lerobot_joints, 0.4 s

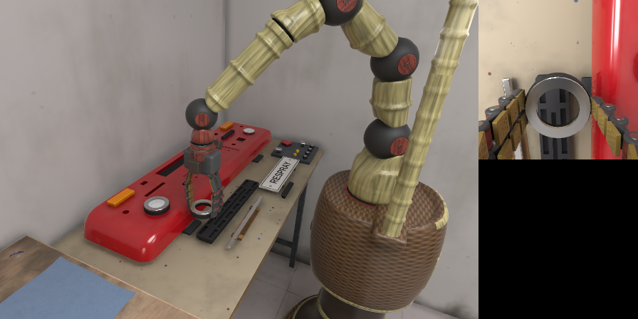R joints -35 10 33 93 1 43 -56, 477 314 928, 0 1 -100, 100 1 0, 76. Torso joints 192. Base. Camera 69 958 1471, 37 -81 -46, -90 -43 3
{"j1.pos": -34.7, "j2.pos": 10.2, "j3.pos": 33.1, "j4.pos": 92.9, "j5.pos": 0.9, "j6.pos": 43.2, "j7.pos": -56.3, "grip.pos": 57, "t1.pos": 192.2, "forward.pos": 0.0, "left.pos": 0.0, "turn_left.pos": 0.0}

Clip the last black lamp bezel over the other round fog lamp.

{"j1.pos": -24.1, "j2.pos": 6.0, "j3.pos": 33.9, "j4.pos": 97.2, "j5.pos": 0.2, "j6.pos": 42.8, "j7.pos": -66.4, "grip.pos": 51, "t1.pos": 192.2, "forward.pos": 0.0, "left.pos": 0.0, "turn_left.pos": 0.0}
